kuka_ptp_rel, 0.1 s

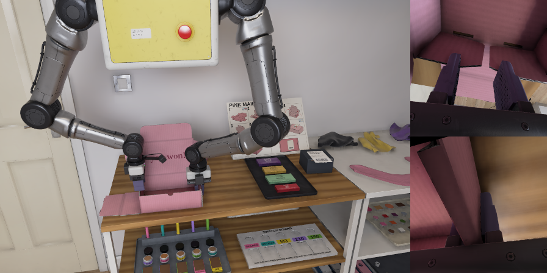R joints -12 16 -53 88 0 -68 49, 153 -78 30, 0 -1 -100, 11 -99 1, 9. L joints 10 38 -89 105 6 -67 3, 142 156 82, 9 1 -100, -99 -11 -9, 43. Torso joints 739. Base. Camera -875 -98 677, 93 -1 -37, -2 -100 -3

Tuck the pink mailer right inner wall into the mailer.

R: PTP_REL {A1 0.15, A2 -0.29, A3 0.00, A4 -0.93, A5 -0.04, A6 0.62, A7 -0.04}
R: GRIP(6.4)
L: PTP_REL {A1 0.00, A2 0.06, A3 0.00, A4 0.07, A5 0.00, A6 -0.03, A7 0.00}
L: GRIP(43.3)
